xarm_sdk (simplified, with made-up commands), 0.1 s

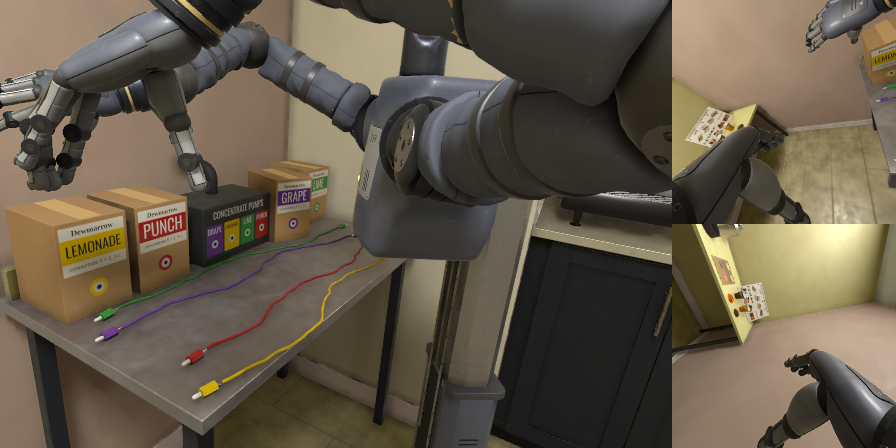R 623 64 427, 75 -8 -65, 42 82 39, 96, tips 15 -12 123, 21 106 124, 4 106 125, -13 107 122, -28 104 102. L 386 315 441, 0 0 -100, -100 0 0, 96, tips 15 12 123, 21 -106 124, 4 -106 125, -13 -107 122, -28 -104 102. Base. Camera 238 682 523, -10 -95 -30, -99 8 8
right.set_servo_cartesian([622.6, 63.6, 426.7, 149.4, 40.6, 131.8])
right.set_gripper_position(850)
right.move_thumb(15.0, -12.1, 123.1)
right.move_index(21.1, 105.7, 124.2)
right.move_middle(4.0, 106.3, 125.3)
right.move_ring(-12.5, 106.7, 121.6)
right.move_little(-28.2, 104.4, 102.2)
left.set_servo_cartesian([385.7, 314.8, 440.8, 180.0, 0.0, -90.0])
left.set_gripper_position(850)
left.move_thumb(15.0, 12.0, 123.1)
left.move_index(21.1, -105.7, 124.2)
left.move_middle(4.0, -106.2, 125.3)
left.move_ring(-12.6, -106.9, 121.5)
left.move_little(-28.2, -104.4, 102.2)
base.move(0.0, 0.0, 0.0)

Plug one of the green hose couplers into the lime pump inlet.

right.set_servo_cartesian([622.5, 56.5, 400.1, 149.5, 21.6, 116.7])
right.move_thumb(14.9, -12.0, 123.1)
left.set_servo_cartesian([385.6, 314.8, 440.9, 180.0, -0.1, -90.0])
left.move_thumb(15.0, 11.9, 123.1)
base.move(-0.1, 0.0, 0.0)
